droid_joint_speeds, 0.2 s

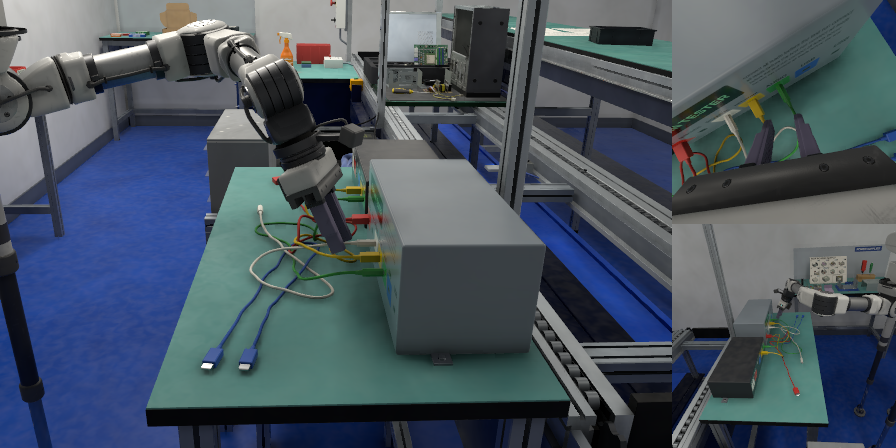R joints -28 101 92 102 -79 -73 -60, 790 -230 94, 40 -13 -91, -31 -95 0, 29. Torso joints 618. Base. Camera 733 -1011 428, 6 93 -37, 100 -6 2

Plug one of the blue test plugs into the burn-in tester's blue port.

[0.02, -0.04, -0.02, 0.07, -0.11, 0.19, 0.60, 0.74, 0.004, 0.000, 0.000, 0.00]
